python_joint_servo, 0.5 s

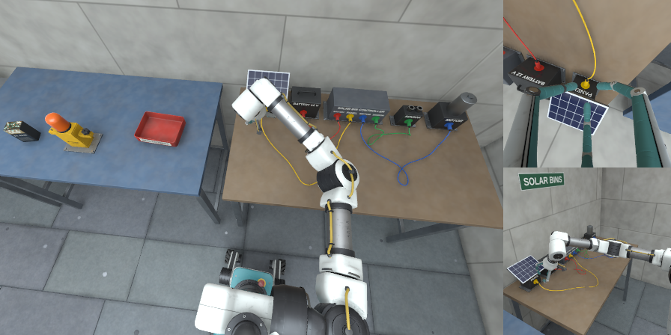R joints 91 4 -65 67 -138 94 151, 770 85 146, 57 -9 -81, 15 99 0, 46, tips 0 -30 200, 25 15 200, -25 15 200. Torso joints 264. Base. Camera 138 8 946, 41 8 -91, 18 -98 0
arm.servo_j([1.586, 0.073, -1.141, 1.169, -2.411, 1.636, 2.629])
arm.gripper.move(0.046)
arm.move_thumb(0.000, -0.030, 0.200)
arm.move_index(0.025, 0.015, 0.200)
arm.move_middle(-0.025, 0.015, 0.200)
torso.move(0.264)
base.move(0.000, 0.000, 0.000)

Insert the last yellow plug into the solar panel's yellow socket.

arm.servo_j([1.643, 0.101, -1.109, 1.301, -2.351, 1.776, 2.679])
arm.move_middle(-0.026, 0.014, 0.200)
